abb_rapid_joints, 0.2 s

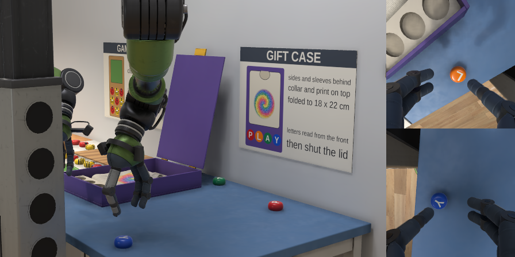R joints -47 -46 111 25 -94 38, 50 -190 85, 4 0 -100, 100 7 4, 50, tips 0 -34 146, 12 33 147, -12 33 147. L joints -13 -37 109 30 -98 47, 135 153 87, 0 0 -100, -80 -60 0, 51, tips 0 34 145, 12 -33 147, -12 -33 146. Torso joints 835. Base. Camera -824 -1128 454, 75 64 -16, 65 -76 0
T_ROB_R: MoveAbsJ [-47.3,-46.4,111.3,25.0,-93.9,38.4], vmax, fine, tool0;
T_ROB_R: g_MoveTo 50.3;
T_ROB_R: Set_thumb [0.0,-34.1,145.9];
T_ROB_R: Set_index [11.5,33.3,147.0];
T_ROB_R: Set_middle [-11.5,33.3,146.6];
T_ROB_L: MoveAbsJ [-12.8,-37.4,108.6,29.7,-98.3,47.0], vmax, fine, tool0;
T_ROB_L: g_MoveTo 50.6;
T_ROB_L: Set_thumb [0.0,34.4,145.4];
T_ROB_L: Set_index [11.5,-33.4,146.7];
T_ROB_L: Set_middle [-11.5,-33.3,146.5];
Set_torso [834.7];
Set_base [0.0,0.0,0.0];

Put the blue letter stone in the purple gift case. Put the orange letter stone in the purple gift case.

T_ROB_R: MoveAbsJ [-49.1,-46.5,107.3,26.0,-91.2,36.8], vmax, fine, tool0;
T_ROB_R: g_MoveTo 50.7;
T_ROB_R: Set_thumb [0.0,-34.4,145.9];
T_ROB_R: Set_index [11.5,33.4,147.1];
T_ROB_R: Set_middle [-11.5,32.9,146.6];
T_ROB_L: MoveAbsJ [-18.9,-37.5,105.1,29.7,-94.9,45.7], vmax, fine, tool0;
T_ROB_L: g_MoveTo 50.4;
T_ROB_L: Set_thumb [0.0,34.1,145.4];
T_ROB_L: Set_index [11.5,-33.0,146.0];
T_ROB_L: Set_middle [-11.5,-33.2,146.9];
